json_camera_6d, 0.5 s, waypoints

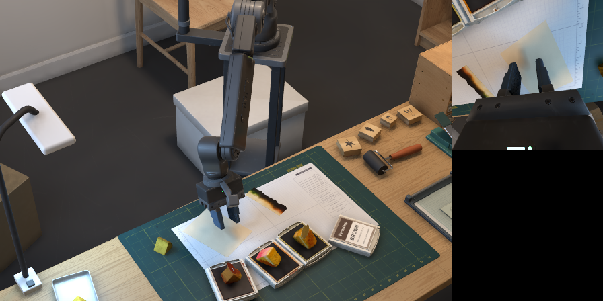R 0 162 1776, 17 90 40, -86 33 -38, 30. Camera 2117, 1 -74 -67
{"arm": {"position": [0.000, 0.162, 1.776], "rotation": [0.476, 0.278, -0.834, -0.862, 0.334, -0.381], "gripper": 0.030}}

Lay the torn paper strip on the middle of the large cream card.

{"arm": {"position": [0.079, 0.100, 1.817], "rotation": [0.659, 0.210, -0.722, -0.718, 0.462, -0.521], "gripper": 0.039}}
